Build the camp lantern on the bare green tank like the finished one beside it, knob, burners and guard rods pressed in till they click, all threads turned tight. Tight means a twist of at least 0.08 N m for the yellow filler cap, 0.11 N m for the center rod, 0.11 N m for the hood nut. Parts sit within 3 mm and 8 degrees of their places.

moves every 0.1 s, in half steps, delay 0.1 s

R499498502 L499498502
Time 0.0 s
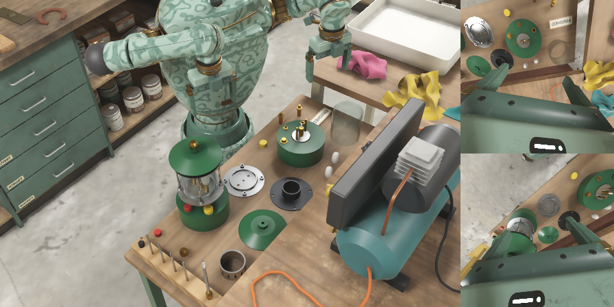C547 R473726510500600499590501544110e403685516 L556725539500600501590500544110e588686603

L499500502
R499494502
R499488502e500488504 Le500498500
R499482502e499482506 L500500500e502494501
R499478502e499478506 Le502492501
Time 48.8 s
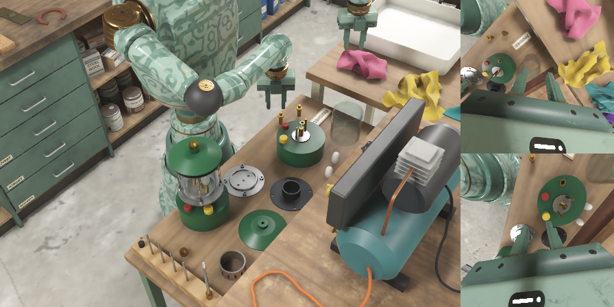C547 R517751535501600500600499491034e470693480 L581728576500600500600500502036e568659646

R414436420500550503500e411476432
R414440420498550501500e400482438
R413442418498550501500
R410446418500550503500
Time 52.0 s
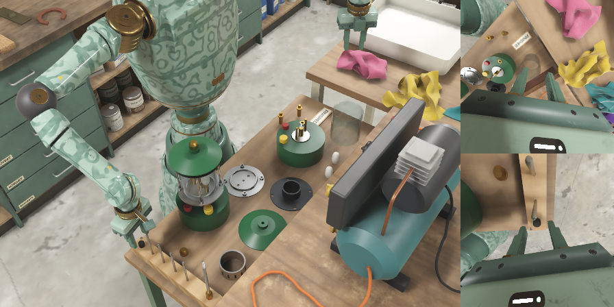C547 R418786442500600500452500413043e374682470 L581728576500600500600500502036e568659646

hold
hold
R501514502
R501530502
R500534500
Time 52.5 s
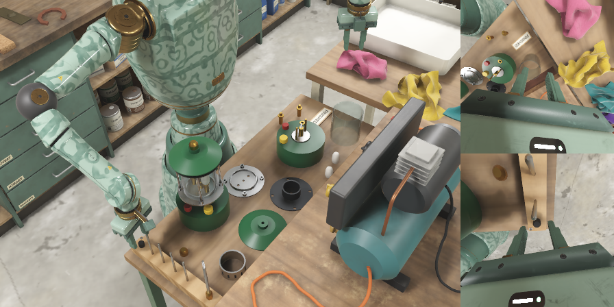C547 R418787442500600500452500413043e374682470 L581728576500600500600500502036e568659646

R500526500
R498514501
hold
hold
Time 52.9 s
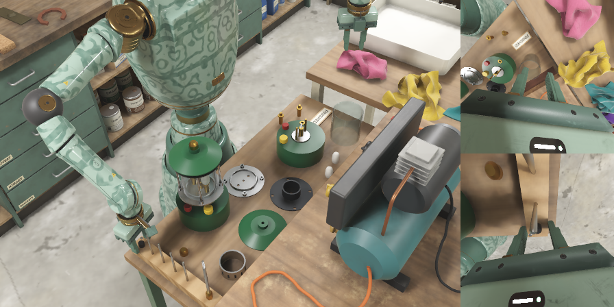C547 R418793442500600500452500412043e377685468 L581728576500600500600500502036e568659646

R498500501500500500460
R498500501500500500460
R498498501500500500460
R500498500
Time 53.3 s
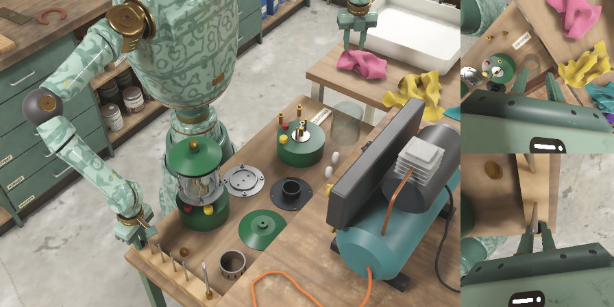C547 R418793443500600500452500412016e377685468 L581728576500600500600500502036e568659646

hold
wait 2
R500474500
R500444500
R498408501
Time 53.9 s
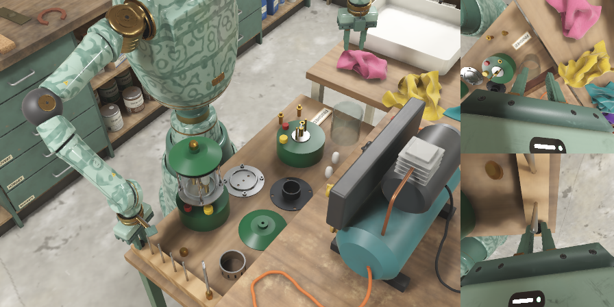C547 R418791442500600500452500412016e376684469 L581728576500600500600500502036e568659646

R500382503
R501368502e448464537
R500366500e453472538
R498366501e464480535
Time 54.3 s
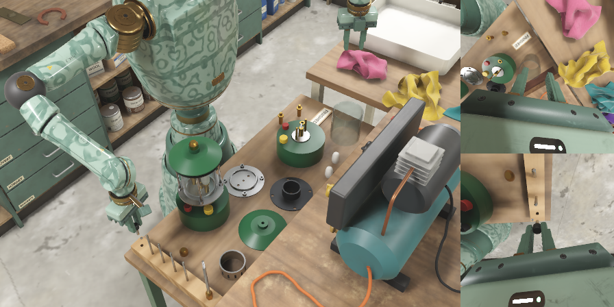C547 R418769442500600499452499413016e366676475 L581728576500600500600500502036e568659646

R501364502e473482528
R506366505e482488519
R517368510503498500500e495492506
R541382521503486500500
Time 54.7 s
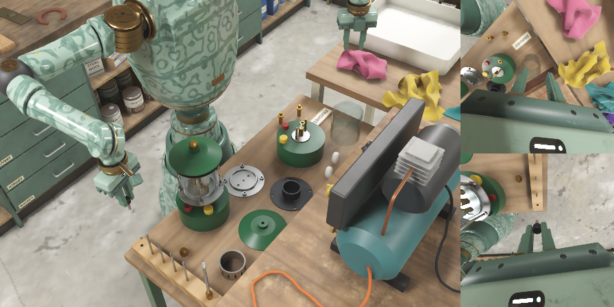C547 R419741443500600499451499413016e359672482 L581728576500600500600500502036e568659646

R570402532501472502500
R597430542501456502500
R614456551502446499500
R621476557502444499500
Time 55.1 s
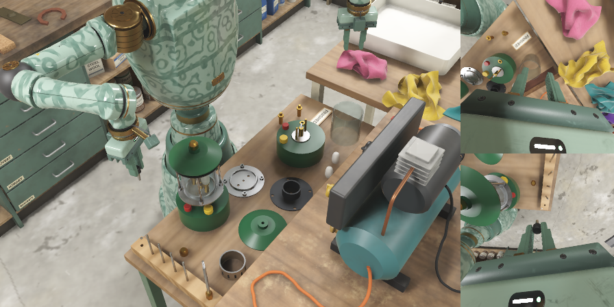C547 R432720448500600499468499405016e365672476 L581728576500600500600500502036e568659646

R622486558502446499500
R621492561500446500500e615514443
R620496562500446500500
R616500567502446499500
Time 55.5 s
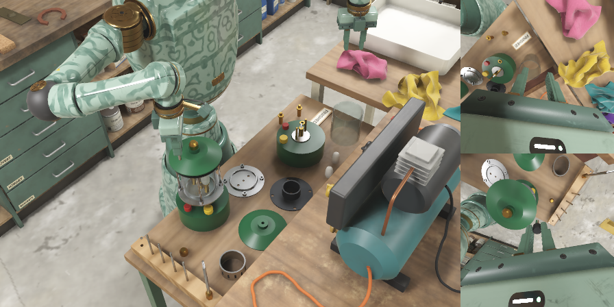C547 R457716461499600500508500400016e387676462 L581728576500600501600500502036e568659646

R614506571502446499500
R610510575500446497500
R606514580500446497500
R602520586502446499500
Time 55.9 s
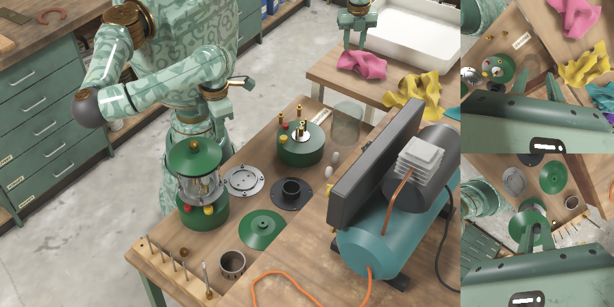C547 R481717475499600500546500411016e414678457 L581728576500600501600500502036e568659646

R599524588502446499500
R592532591500446497500
R587536595500446497500
R582542598502448499500e608524546
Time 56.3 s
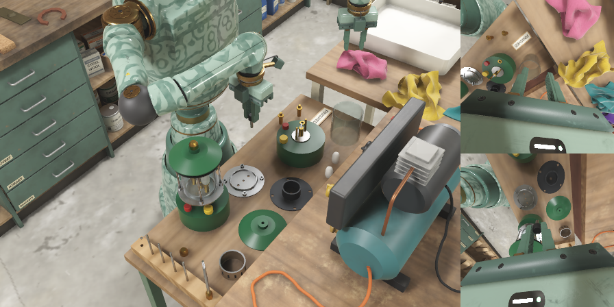C547 R502722493499600499576500436016e440679460 L581728576500600501600500502036e568659646

R579546601502450499500e601528554
R573550603502450499500e593528560
R567552605502450496500
R564554605502452496500
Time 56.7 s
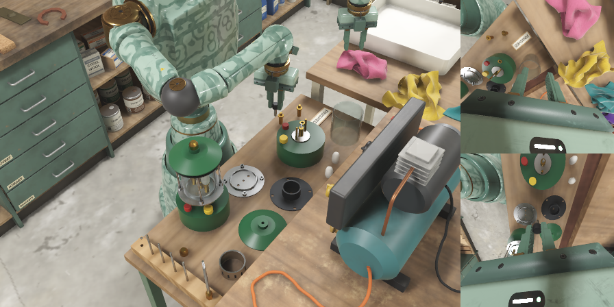C547 R519731514499600499595501468016e462683472 L581728576500600500600500502036e568659646

R564556605502452499500
R563560603502444499500
R559566598502442499500e559532591
R550582583502456496500
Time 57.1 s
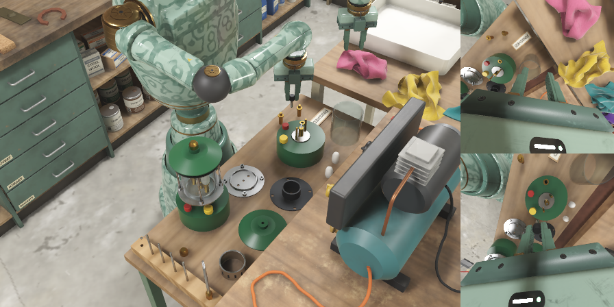C547 R532743536499600499600501505016e479687489 L581728576500600500600500502036e568659646

R541598567500476497500
R527602542502490499500
R514594522
R504574505
